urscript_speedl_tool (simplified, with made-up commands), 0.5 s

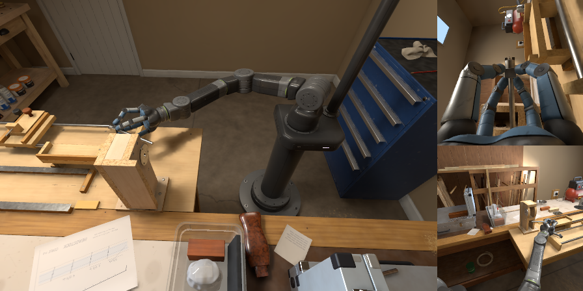R -351 544 537, -82 -8 -57, 40 64 -66, 22, tips 0 -23 145, 21 1 145, 2 15 145, -14 0 144. Camera 1560, 1 76 65, 100 -1 0

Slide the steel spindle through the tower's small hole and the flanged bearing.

speedl(in_tool([-0.011, -0.055, 0.156, -0.01, 0.02, 0.01]), a=5)
rq_move(244)
set_thumb([0.000, 0.000, 0.000])
set_index([0.000, 0.000, 0.000])
set_middle([-0.002, 0.000, 0.000])
set_ring([0.000, 0.000, 0.000])
